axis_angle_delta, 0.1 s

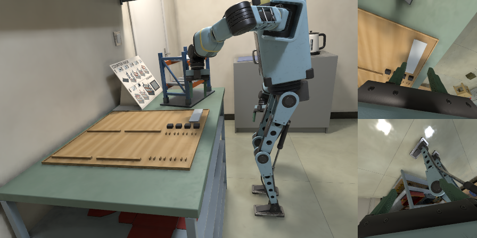R 27 -335 512, 17 52 -84, -77 60 22, 110. L 382 405 954, -1 32 -95, -99 -10 -2, 54. Base. Camera 196 1519 1271, 24 -90 -36, -97 -22 -10

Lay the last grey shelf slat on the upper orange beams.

right position: 0.1 0.0 0.0; rotation: 0.11 -0.99 -0.09 0.1
left position: 0.8 2.5 -3.6; rotation: 0.23 0.26 -0.94 5.9
base: 0.0 0.0 0.0
